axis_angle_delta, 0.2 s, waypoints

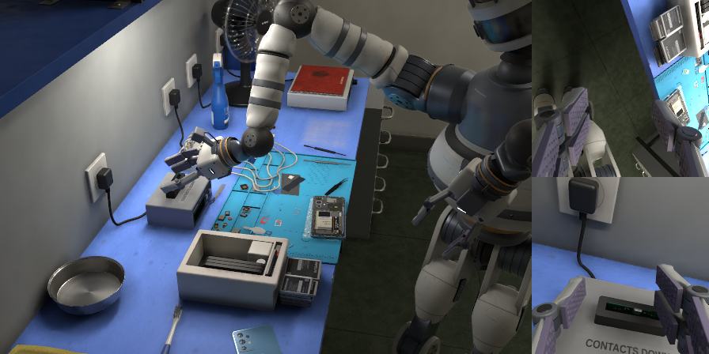R 412 -572 874, 43 -76 -48, -80 -57 20, 66. L 330 35 970, 5 -47 -88, 7 -88 47, 60. Camera 1120 366 1576, -63 -58 -52, -67 74 -1

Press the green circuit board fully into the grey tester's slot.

right position: 1.1 0.5 -0.1; rotation: 0.87 0.49 -0.01 12.6
left position: 0.0 0.0 0.1; rotation: -0.15 -0.99 -0.03 0.4
